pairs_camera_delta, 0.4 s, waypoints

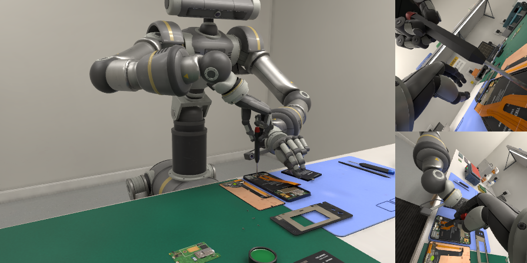R 145 13 759, 8 97 24, 98 -12 15, 2, tips 13 31 104, 20 46 105, 4 46 105, -9 36 47, -18 35 43. L 226 87 695, 30 73 -61, 14 60 79, 19, tips 13 -24 104, 20 -55 105, 6 -55 105, -8 -34 56, -18 -32 50. Camera 298, 0 -97 -23

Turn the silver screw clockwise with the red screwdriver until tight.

R: position x=-3 y=+1 z=-1 grip=-2 thumb thumb_x=+2 thumb_y=+10 thumb_z=-3 index index_x=-2 index_y=-7 index_z=-3 middle middle_x=+0 middle_y=-5 middle_z=-2 ring ring_x=+0 ring_y=+0 ring_z=+0 little little_x=+0 little_y=+0 little_z=+0 | L: position x=+0 y=+0 z=+0 grip=+1 thumb thumb_x=+0 thumb_y=+1 thumb_z=+0 index index_x=+1 index_y=+0 index_z=+0 middle middle_x=+0 middle_y=+0 middle_z=+0 ring ring_x=+0 ring_y=+0 ring_z=+0 little little_x=+0 little_y=+0 little_z=+0
